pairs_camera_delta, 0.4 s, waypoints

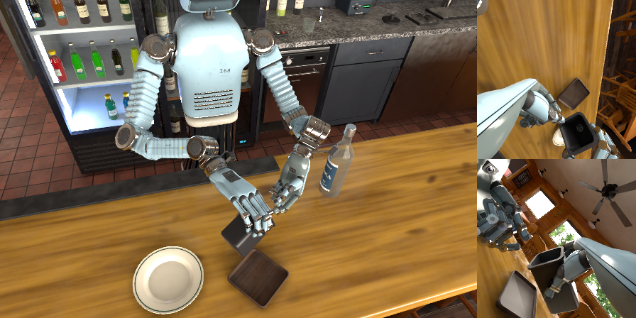R 32 170 839, 6 95 30, 67 18 -72, 71, tips 16 43 129, 25 131 127, 7 131 127, -11 132 123, -28 128 106. L 110 129 905, -68 41 -60, 0 -82 -57, 0, tips 18 -76 126, 17 -104 128, 7 -68 82, -9 -63 72, -21 -60 63. Camera 864, 3 -71 -70

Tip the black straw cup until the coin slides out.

R: position x=-15 y=+16 z=-29 rotation rx=-6.4 ry=-8.2 rz=+6.8 grip=-14 thumb thumb_x=+1 thumb_y=+19 thumb_z=+0 index index_x=-1 index_y=-18 index_z=-1 middle middle_x=+0 middle_y=-11 middle_z=-1 ring ring_x=+0 ring_y=-5 ring_z=+0 little little_x=+0 little_y=+0 little_z=+0 | L: position x=-23 y=+23 z=-9 rotation rx=-0.2 ry=-0.7 rz=-0.1 grip=+1 thumb thumb_x=-2 thumb_y=+1 thumb_z=+0 index index_x=+0 index_y=+1 index_z=+0 middle middle_x=+0 middle_y=-1 middle_z=+0 ring ring_x=+0 ring_y=+0 ring_z=+0 little little_x=+1 little_y=+0 little_z=+1
